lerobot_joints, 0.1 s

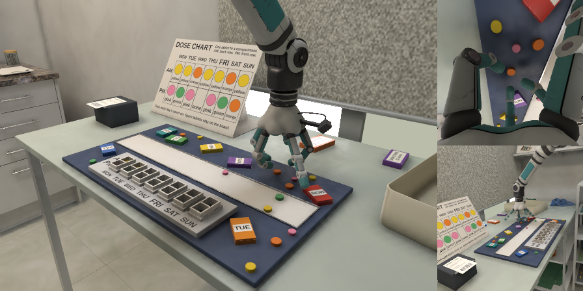R joints 4 71 67 0 42 -140, 708 -48 36, 0 0 -100, -72 69 0, 41, tips 0 -29 133, 113 -37 129, 17 23 132, -17 23 132, -112 -36 130. Torso joints 896. Base. Camera 151 -470 383, 61 69 -40, 75 -66 -1
{"j1.pos": 4.3, "j2.pos": 70.9, "j3.pos": 66.7, "j4.pos": -0.1, "j5.pos": 42.4, "j6.pos": -140.4, "grip.pos": 26, "thumb_x.pos": 0.0, "thumb_y.pos": -28.8, "thumb_z.pos": 133.0, "index_x.pos": 112.6, "index_y.pos": -37.0, "index_z.pos": 129.3, "middle_x.pos": 17.1, "middle_y.pos": 22.9, "middle_z.pos": 132.3, "ring_x.pos": -17.1, "ring_y.pos": 23.2, "ring_z.pos": 132.4, "little_x.pos": -112.3, "little_y.pos": -36.4, "little_z.pos": 129.7, "t1.pos": 895.6, "forward.pos": 0.0, "left.pos": 0.0, "turn_left.pos": 0.0}

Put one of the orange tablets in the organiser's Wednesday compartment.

{"j1.pos": 4.3, "j2.pos": 71.9, "j3.pos": 66.2, "j4.pos": -0.1, "j5.pos": 41.8, "j6.pos": -140.4, "grip.pos": 24, "thumb_x.pos": 0.0, "thumb_y.pos": -24.8, "thumb_z.pos": 132.0, "index_x.pos": 112.6, "index_y.pos": -37.1, "index_z.pos": 129.5, "middle_x.pos": 15.1, "middle_y.pos": 20.9, "middle_z.pos": 132.3, "ring_x.pos": -15.1, "ring_y.pos": 21.2, "ring_z.pos": 132.4, "little_x.pos": -113.3, "little_y.pos": -36.4, "little_z.pos": 128.7, "t1.pos": 895.5, "forward.pos": -0.2, "left.pos": -0.2, "turn_left.pos": 0.0}
